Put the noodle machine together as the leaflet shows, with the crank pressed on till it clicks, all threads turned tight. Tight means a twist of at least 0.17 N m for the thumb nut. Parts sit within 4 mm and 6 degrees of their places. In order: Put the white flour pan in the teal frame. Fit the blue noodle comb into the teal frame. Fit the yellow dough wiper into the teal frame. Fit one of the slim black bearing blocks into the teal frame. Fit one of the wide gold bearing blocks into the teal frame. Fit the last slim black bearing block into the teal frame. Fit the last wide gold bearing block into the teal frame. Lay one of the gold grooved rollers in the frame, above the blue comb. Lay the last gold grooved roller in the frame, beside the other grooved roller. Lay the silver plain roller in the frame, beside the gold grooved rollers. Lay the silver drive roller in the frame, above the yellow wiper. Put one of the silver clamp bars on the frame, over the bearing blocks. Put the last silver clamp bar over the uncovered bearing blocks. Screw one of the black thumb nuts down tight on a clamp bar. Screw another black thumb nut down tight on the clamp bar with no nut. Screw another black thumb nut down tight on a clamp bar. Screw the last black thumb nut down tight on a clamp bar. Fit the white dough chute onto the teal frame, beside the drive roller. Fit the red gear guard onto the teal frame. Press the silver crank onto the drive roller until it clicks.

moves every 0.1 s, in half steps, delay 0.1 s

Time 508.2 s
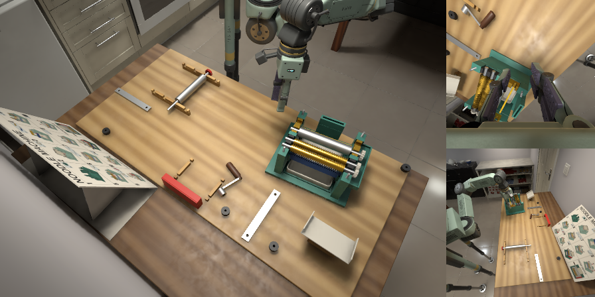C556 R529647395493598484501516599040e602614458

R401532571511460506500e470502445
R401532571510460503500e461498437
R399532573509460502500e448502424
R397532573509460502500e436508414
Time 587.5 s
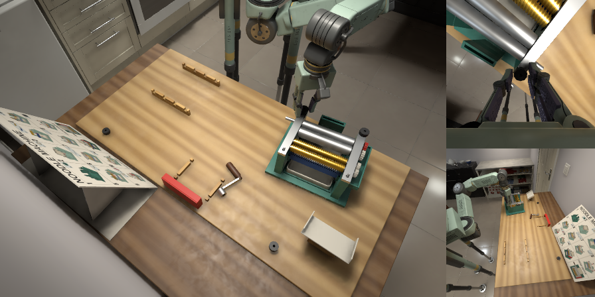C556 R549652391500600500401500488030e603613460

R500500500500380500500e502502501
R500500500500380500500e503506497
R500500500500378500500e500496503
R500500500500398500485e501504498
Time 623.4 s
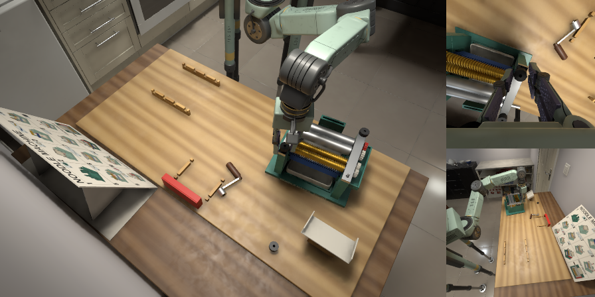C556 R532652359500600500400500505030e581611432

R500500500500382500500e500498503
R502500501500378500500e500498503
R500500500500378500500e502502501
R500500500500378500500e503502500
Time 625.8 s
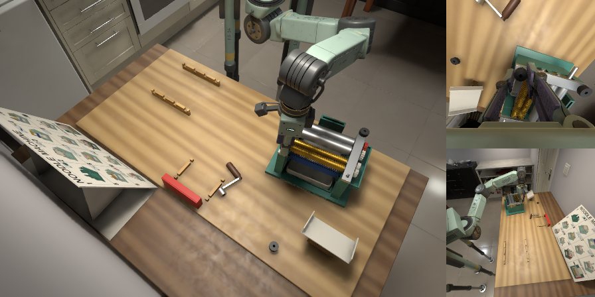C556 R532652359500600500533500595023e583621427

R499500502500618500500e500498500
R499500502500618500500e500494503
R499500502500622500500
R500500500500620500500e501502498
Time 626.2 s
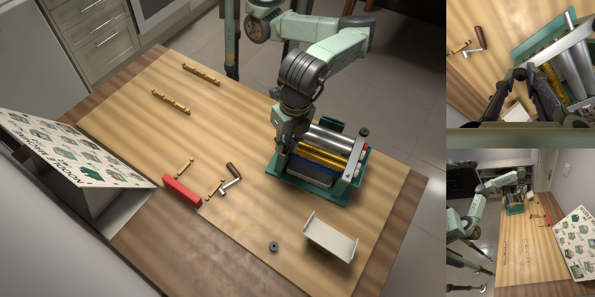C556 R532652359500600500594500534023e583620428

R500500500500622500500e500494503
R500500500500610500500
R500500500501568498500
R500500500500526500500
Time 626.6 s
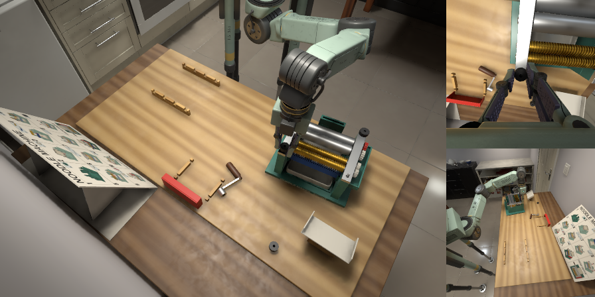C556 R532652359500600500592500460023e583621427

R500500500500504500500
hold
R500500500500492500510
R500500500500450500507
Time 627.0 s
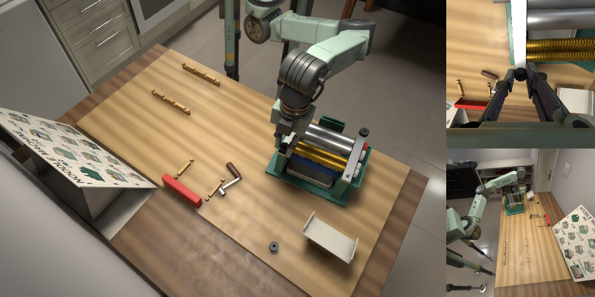C556 R532652359500600500587500450023e583622427

R500500500500406500500
R500500500500386500500
R500498500500382500500
R500500500500380500500
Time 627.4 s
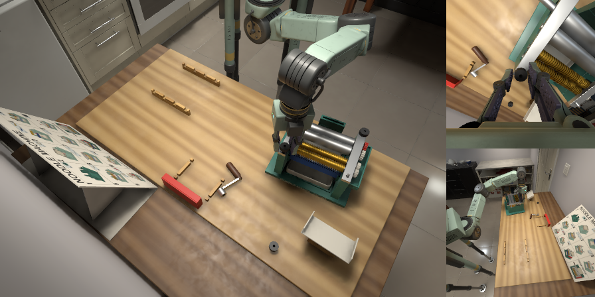C556 R532652359500600500599500517030e583619428

R500500500500382500500e496468515
R500500500500380500500
R500498500500378500500
R500500500499380502500e501492506
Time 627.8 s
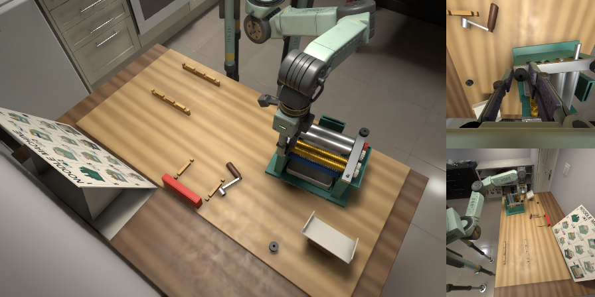C556 R532652359501600501548499588030e581613431

R501500498499382502500
R501502498500380500500e501504498
R500498500500378500500e500502497
R500500500500382500500e503506497
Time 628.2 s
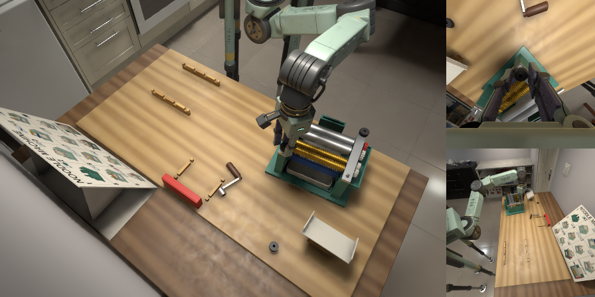C556 R532652359500600500460499592030e581611432

R502500501500382500500e500500500
R500500500500380500500e501504498
R500500500500380500500e500500500
R500500500500380500500e502500501
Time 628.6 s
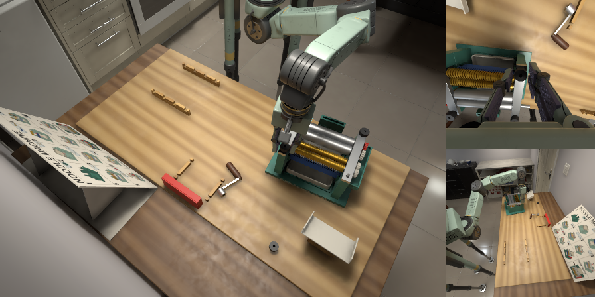C556 R532652359500600500404499528030e581612432

R500500500500380500500e502500501
R500500500500380500500e502500501
R500500500500380500500e502500501
R500500500500380500500e500502500
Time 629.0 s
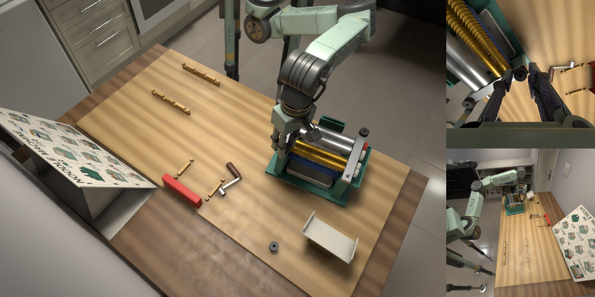C556 R532652359499600500419500442030e582612432

R500500500500380500500e500502500
R500500500500378500500e497494503
R499500502500396500485e501504498
R500500503500478500500
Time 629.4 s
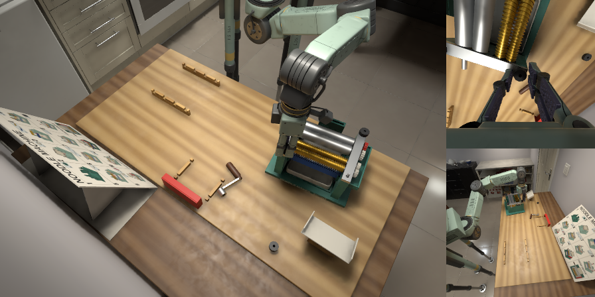C556 R532652359500600499494499400030e582611432

R500502500500570500500
R501500498500612500500
R500500500500622500500
R500500500500620500500e503532484
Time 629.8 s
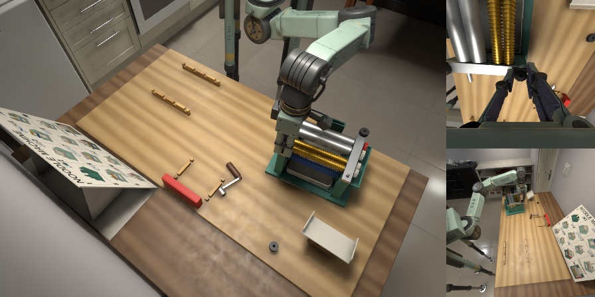C556 R532652359499600500448499415023e583616430

R500500500500618500500
R500500500500618500500
R498500499500622500500e497498497
R498500499500620500500
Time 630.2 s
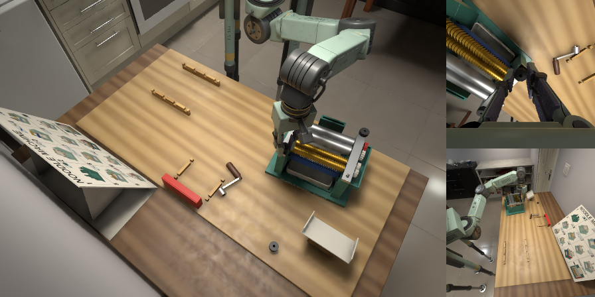C556 R532652359499600500401499487023e583622427

R498500499500620500500e497496500
R500500500500620500500e499494502
R500500500500622500500
R498500499500622500500e498498499
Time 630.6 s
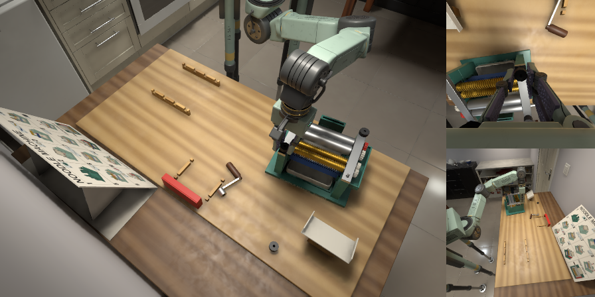C556 R532652359499600501420499561023e583620428

R498500499500618500500e499494502
R498500499500618500500
R500500500500620500500e499498502
R500500500500622500500
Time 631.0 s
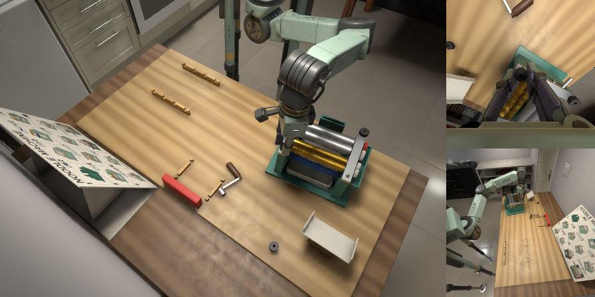C556 R532652359500600501498499600023e583621427

R500500500500622500500e501506498
R499500502500618500500e502492504
R499500502500620500500
R500500500500622500500
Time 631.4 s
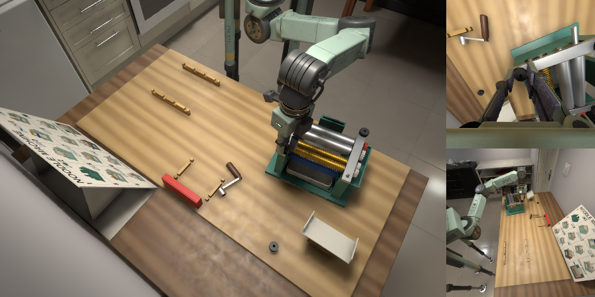C556 R532652359500600500584499554023e583621427

R500500500500620500500e502496504
R500500500500618500500
R500500500500612500500e501506498
R500500500500570500500
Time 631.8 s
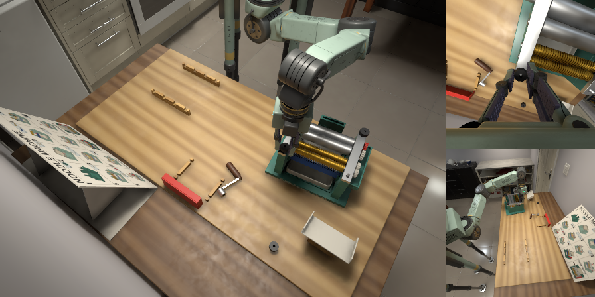C556 R532652359500600500595500468023e583621427

hold
hold
R500500500500500500500
R500500500500492500510
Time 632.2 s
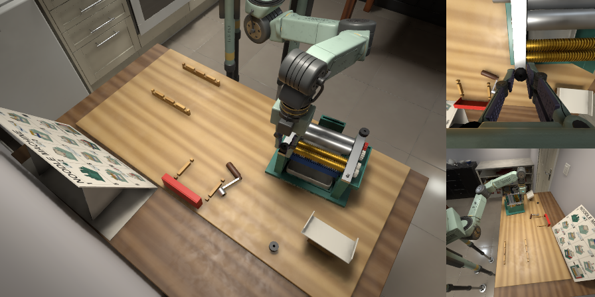C556 R532652359500600500586500450023e583622427

R500500500500450500507
R500500500500406500500
R500500500500386500500
R500498500500382500500
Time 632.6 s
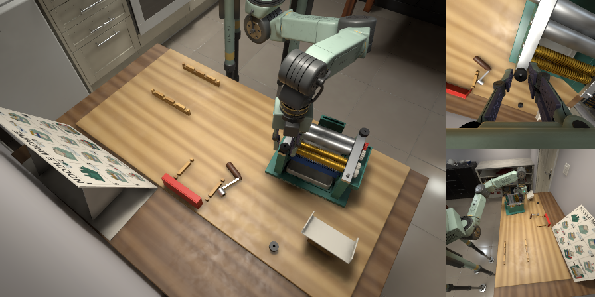C556 R532652359500600500600500495030e583620428

R500500500500380500500
R498500499500380500500e496470515
R498500499499380502500
R500498500500382500500
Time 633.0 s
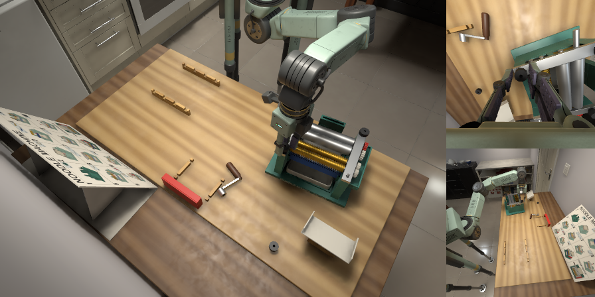C556 R532652359500600501567499575030e582615430

R502500501500380500500e498488506
R500500500500380500500e499496504
R501500498500378500500e501506498
R501500498500380500500
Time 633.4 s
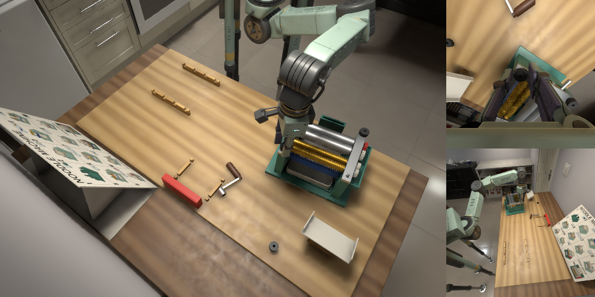C556 R532652359500600501483499599030e581611432

R500500500498380499500e502498501
R500500500498378499500e503502500
R500500500499380502500e503504500
R503500500500382500500e502502501
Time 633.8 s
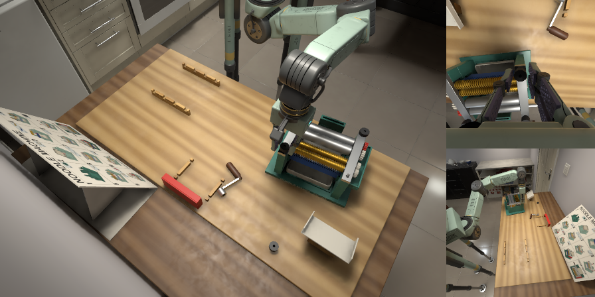C556 R532652359500600500418500557030e581611432

R502500501500382500500e500500500
R500500500500378500500e501502498
R500500500500380500500
R500500500500382500500e500500500
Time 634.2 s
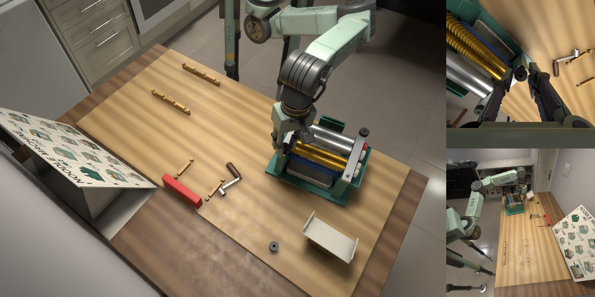C556 R532652359500600500404500471030e582612432

R499500502500382500500e502504501
R499502502500380500500e503508497
R500500500500380500500
R500500500500394500470e501504498
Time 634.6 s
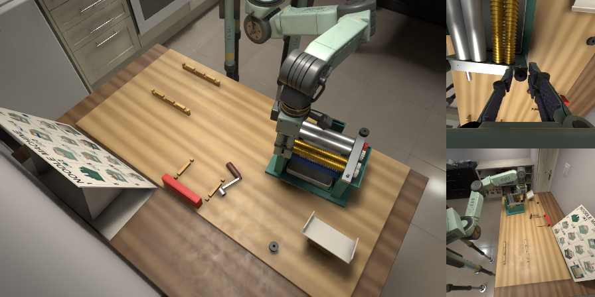C556 R532652359500600500473500404030e582612432

R500498500500480500500e506524489
R500502500500570500500
R500500500500612500500
R501500498500620500500
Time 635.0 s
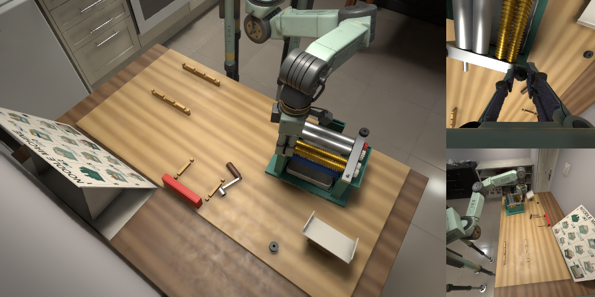C556 R532652359500600500469500405023e583615430

R501500498500622500500
R500500497500622500500
R498500499500622500500
R498500499500618500500e498504499
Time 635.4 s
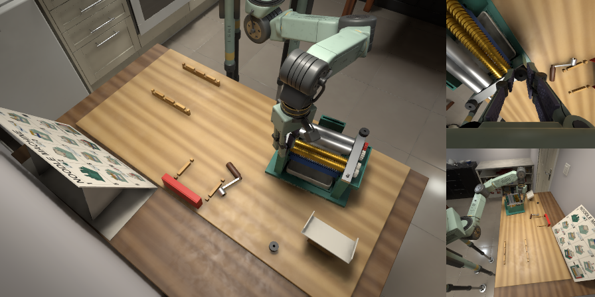C556 R532652359500600500406500466023e583620428

R498500499500618500500
R498500499500622500500e499496502
R498500499500620500500e499494502
R498500499500620500500
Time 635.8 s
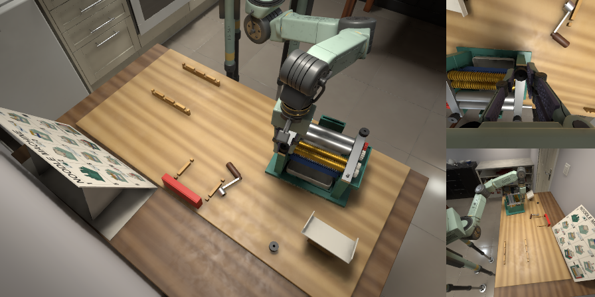C556 R532652359500600500415500552023e583621427

R498500499500620500500e498498499
R497500500500618500500e499492502
R497500500500618500500
R499500502500620500500e499496502
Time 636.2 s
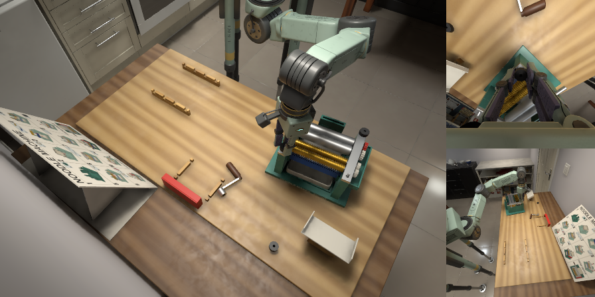C556 R532652359500600500487500599023e583621427

R499500502500620500500
R499500502500622500500e500506497
R499500502500620500500e500494503
R499500502500618500500
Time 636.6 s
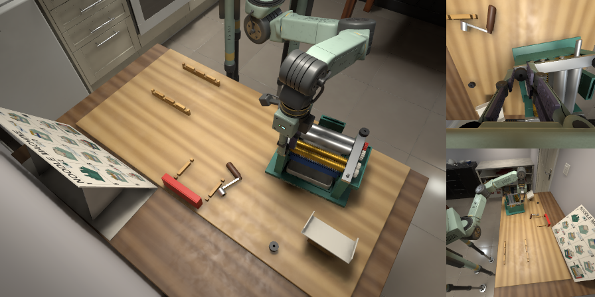C556 R532652359500600500570500572023e583622427

R499500502500622500500e501506498
R499500502500620500500e500494503
R502500501500620500500
R502500501500612500500
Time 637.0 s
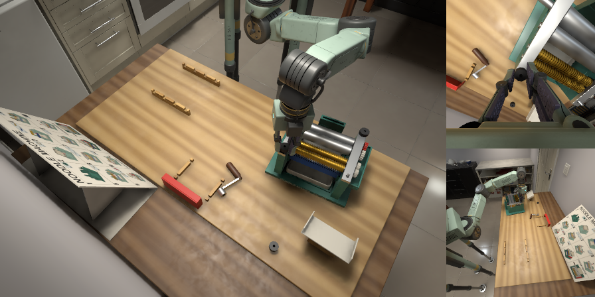C556 R532652359500600500600500491023e583621427

R500500500500572500500
R500500500500524500500
hold
hold
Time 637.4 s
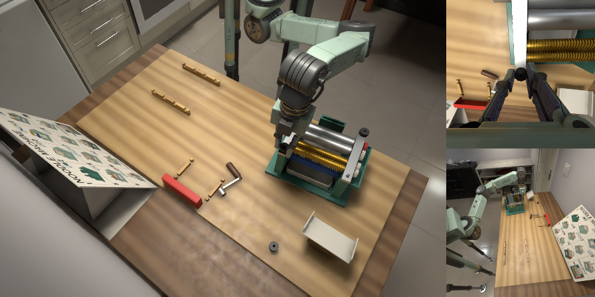C556 R532652359500600500587500450023e583623427

R500500500500452500510
R500500500500402500507e498474512
R500500500500380500500
R500500500500380500500
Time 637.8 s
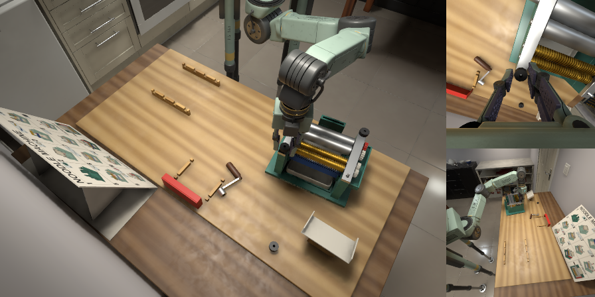C556 R532652359500600500600500495030e583621428

R500500500500382500500
R500500500500382500500
R498500499500380500500
R500500500500394500470
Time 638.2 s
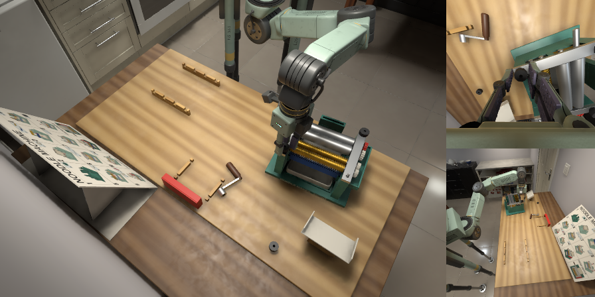C556 R532652359500600500567499574030e582615430

R501500498500476500500
R502500501500564500500
R500500500500604500500
R499500502500612500500
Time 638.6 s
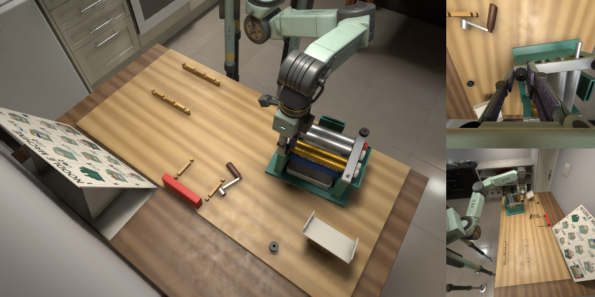C556 R532652359500600500560499580024e582614430

R499500502500612500500
R500500500500612500500e503518493
R500500500500614500500
R500500500500608500500
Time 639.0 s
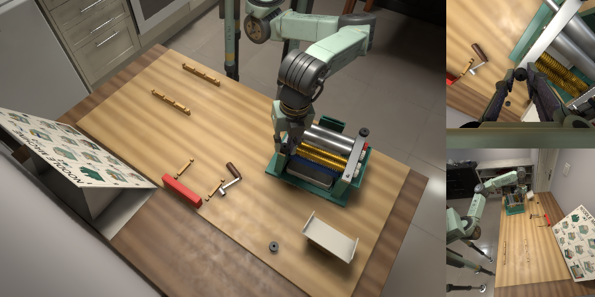C556 R532652359500600499600500500024e583619428

R500500500500580500500
R500500500500550500500
R500500500501524498500
hold
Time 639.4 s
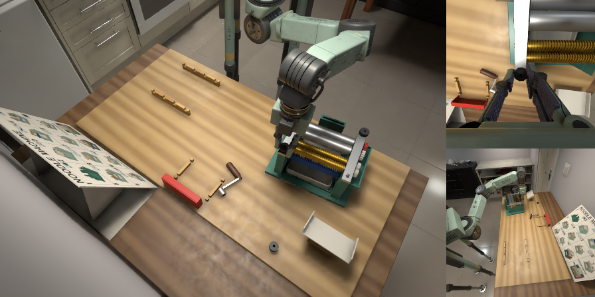C556 R532652359500600499588500453023e583623427

R500500500500504500500
hold
hold
R500500500500500500510
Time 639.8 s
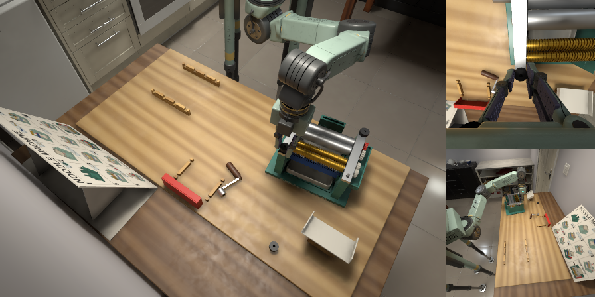C556 R532652359500600500586500450023e583623427

R500500500500500500509
hold
hold
hold
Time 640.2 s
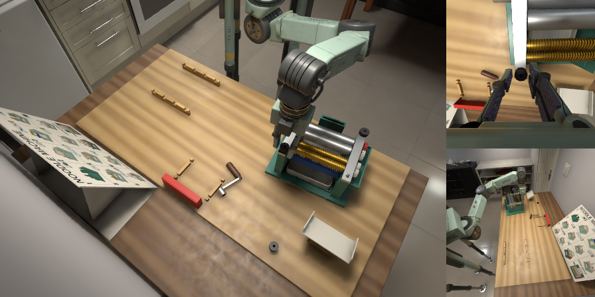C556 R532652359500600500586500450032e583623427

hold
R500500500500450500500
R500500500500400500500
R500500500500384500497
R500500500500382500497
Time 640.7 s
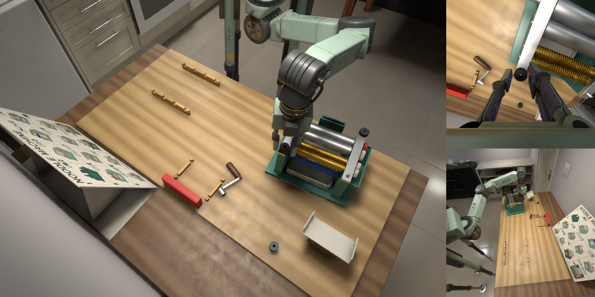C556 R532652359501600500600499495032e583621427

R500500500500380500500
R498500499499380502500e496470512
R498500499499382502500
R500500500500398500471
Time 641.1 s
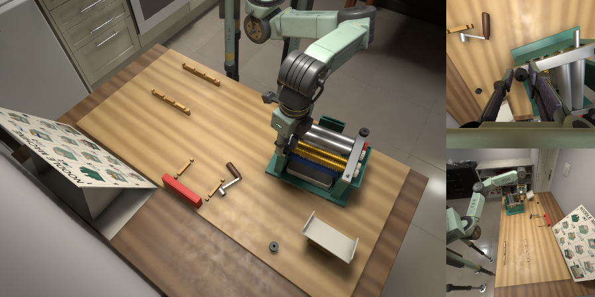C556 R532652359500600500566500575029e582615430

R500500500500478500500
R500500500500564500500
R500500500500604500500
R500500500500612500500
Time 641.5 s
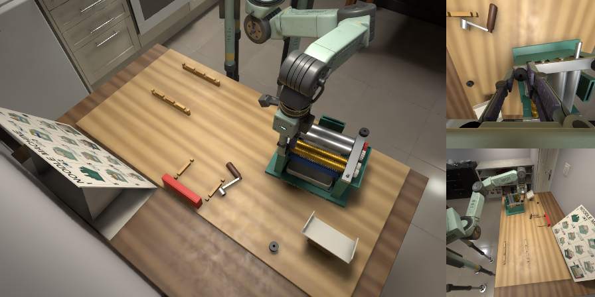C556 R532652359500600500559499581024e582614430

R500500500500614500500
R499500502500614500500
R499500502500614500500
R500500500500608500500
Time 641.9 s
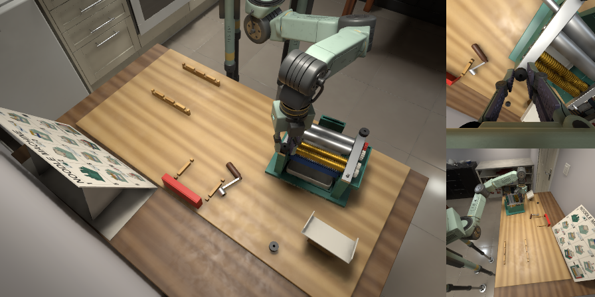C556 R532652359500600500600500500024e583620428

R500500500500582500500
R500500500500550500500
R500500500500524500500
hold
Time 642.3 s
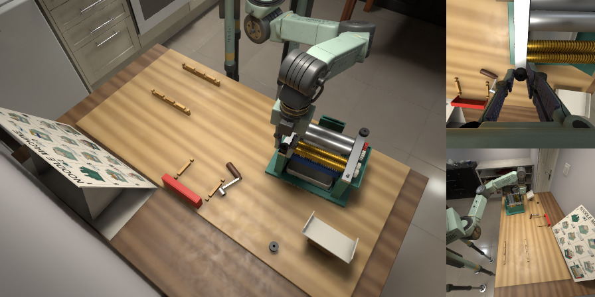C556 R532652359500600500587500451023e583623426

hold
R500500500500502500510
R500500500500502500509
hold
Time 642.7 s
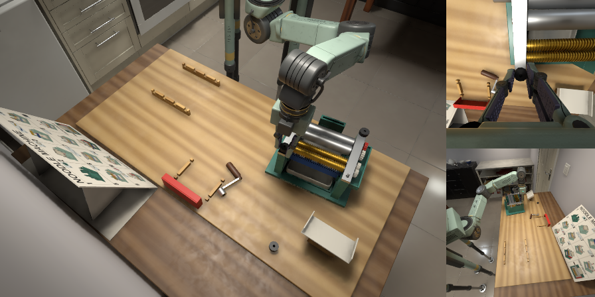C556 R532652359500600500587500450024e583623426

hold
hold
hold
R494478501500496500500
R483458505500488500507
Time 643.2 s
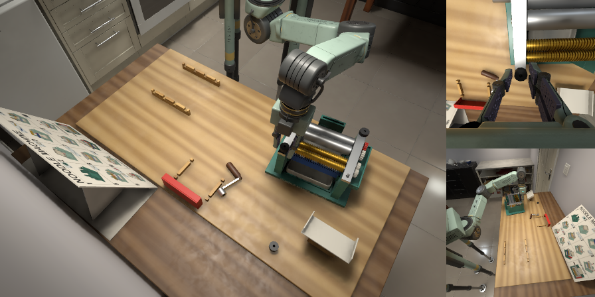C556 R532652359500600500586500450032e583624426

R450458508500468500500e468462495
R416474514500444500500
R394486517500428500500
R384492519500422500500
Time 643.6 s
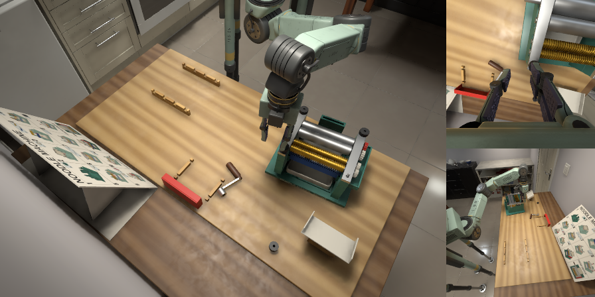C556 R522645361500600500596500471039e576617425

R384496519500422500500
R383496521499420502500
R384496519499420502500
R384494519499420502500e421482480
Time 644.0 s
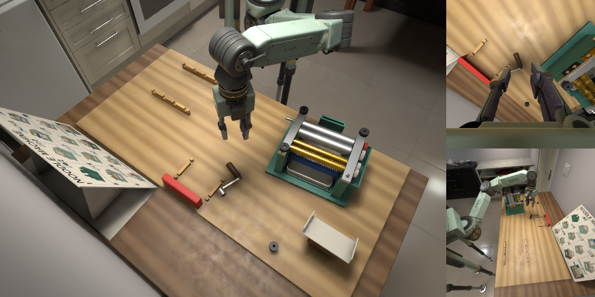C556 R496643365501600500595499530039e562610420

R380496521499418502500e415494475
R381496519499418502500
R384496519499418502500e407502481
R384496519499420502500e403506486
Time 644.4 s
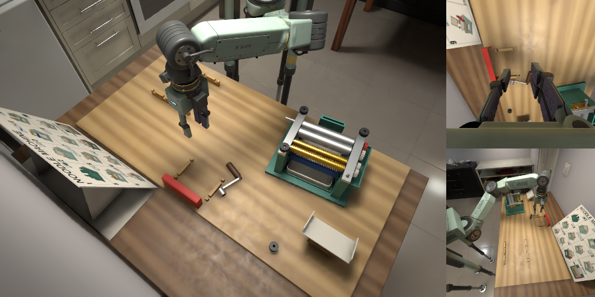C556 R474643369501600500567499574039e543607415

R388498517499424502500
R392496518499426502500
R408494518499436502500
R429496512499450502500
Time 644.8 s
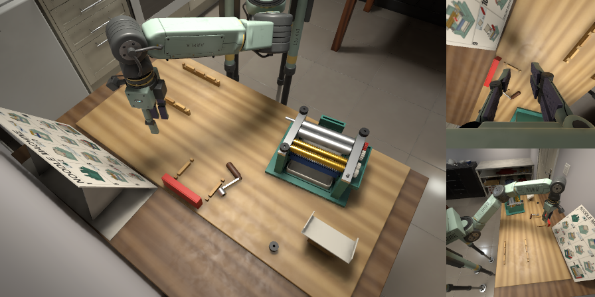C556 R449642373501600500514500599039e521607414

R448498507499462502500
R465500505499476502500
R482500503499488502500
hold
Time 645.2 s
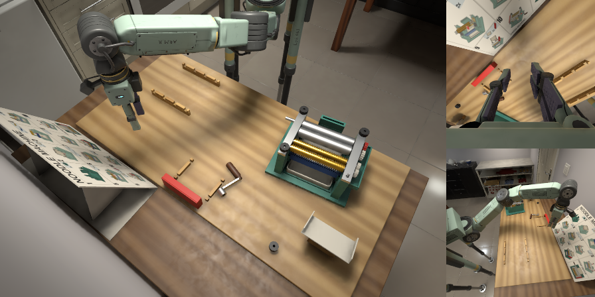C556 R433641376500600500478500598039e509607416

hold
hold
hold
B501502500
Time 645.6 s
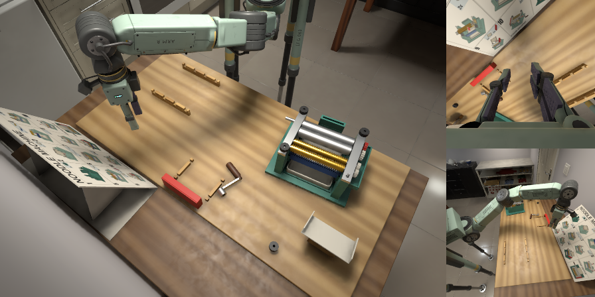C556 R433641376500600500476500597039e509607416

B503505499
B505509499
B507513499
B509516498
